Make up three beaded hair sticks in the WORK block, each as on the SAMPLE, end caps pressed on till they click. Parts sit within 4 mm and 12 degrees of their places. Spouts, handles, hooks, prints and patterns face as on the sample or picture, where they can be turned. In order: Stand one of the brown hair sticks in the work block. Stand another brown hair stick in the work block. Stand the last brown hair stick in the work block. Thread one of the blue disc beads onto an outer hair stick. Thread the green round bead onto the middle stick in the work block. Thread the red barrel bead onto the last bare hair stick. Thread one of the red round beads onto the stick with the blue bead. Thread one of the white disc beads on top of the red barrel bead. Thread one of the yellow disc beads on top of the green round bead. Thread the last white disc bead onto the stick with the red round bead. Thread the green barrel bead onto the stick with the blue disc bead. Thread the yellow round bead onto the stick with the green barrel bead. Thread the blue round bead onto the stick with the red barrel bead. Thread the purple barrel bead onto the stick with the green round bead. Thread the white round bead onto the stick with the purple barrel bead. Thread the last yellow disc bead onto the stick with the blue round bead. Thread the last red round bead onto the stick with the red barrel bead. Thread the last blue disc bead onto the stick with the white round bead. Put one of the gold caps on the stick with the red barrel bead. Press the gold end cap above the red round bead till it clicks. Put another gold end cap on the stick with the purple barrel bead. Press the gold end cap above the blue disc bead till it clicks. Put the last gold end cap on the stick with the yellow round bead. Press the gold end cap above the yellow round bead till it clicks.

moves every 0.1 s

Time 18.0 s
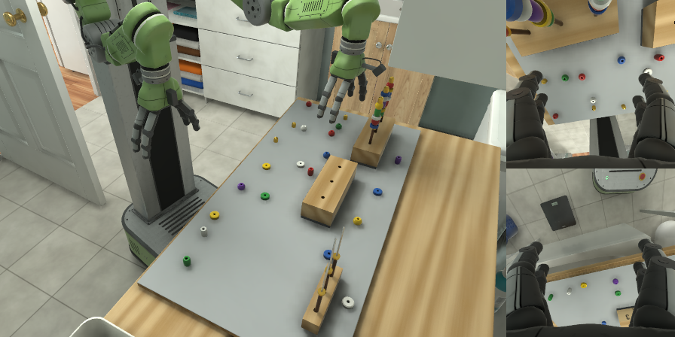C540 R446628432500600500566500575126t518426647i518574647m482574647r482426647e402593489 L555629469500600500434500425126t518574647i518426647m482426647r482574647e504581525

R499499501 L499499501
L496497504
L490495509
L482491516
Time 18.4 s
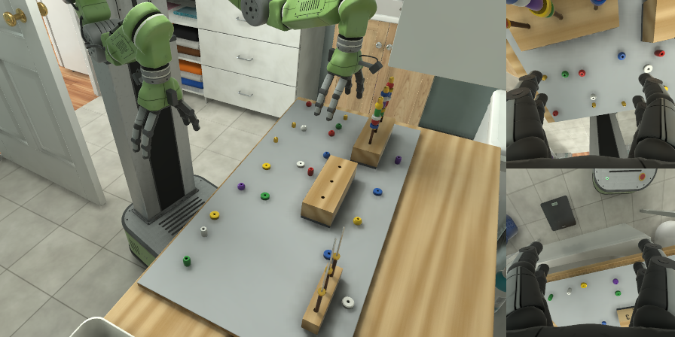C540 R446628432500600500566500575126t518426647i518574647m482574647r482426647e402593489 L553627472500600500434500425126t518574647i518426647m482426647r482574647e502582526

L475486523
L471484527
L469484528
L474486524
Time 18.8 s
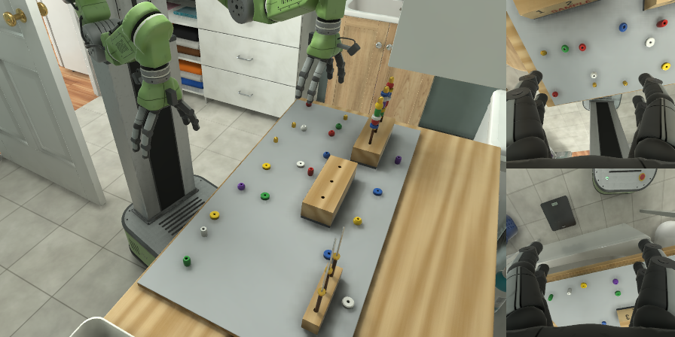C540 R446628432500600500566500575126t518426647i518574647m482574647r482426647e402593489 L540621483501600499434500425126t518574647i518426647m482426647r482574647e492584536

L481490517
L489494509
L496498504
hold
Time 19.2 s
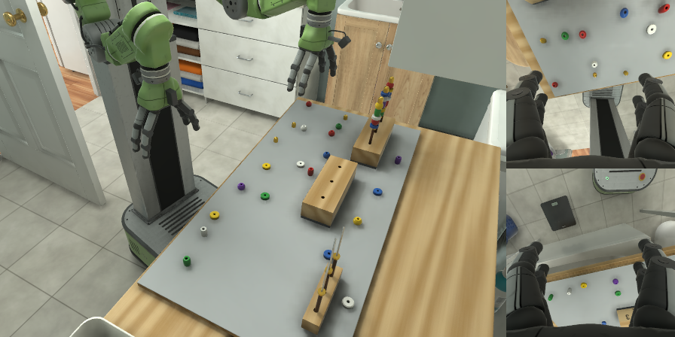C540 R446628432500600500566500575126t518426647i518574647m482574647r482426647e402593489 L537619486500600500434500425126t518574647i518426647m482426647r482574647e488583540

hold
hold
L499499501
L499499501
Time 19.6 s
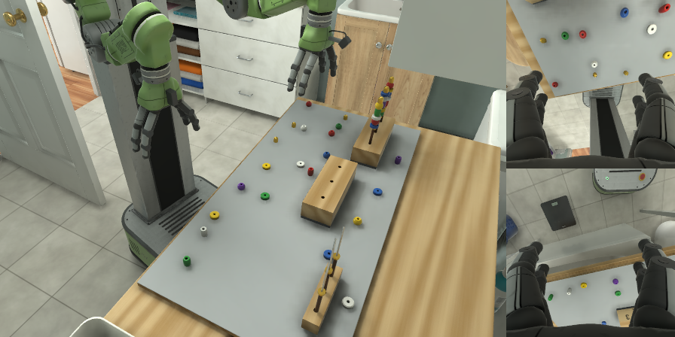C540 R446628432500600500566500575126t518426647i518574647m482574647r482426647e402593489 L537619486500600500434500425126t518574647i518426647m482426647r482574647e488582540

L498499502
hold
L499499501
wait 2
B501499501
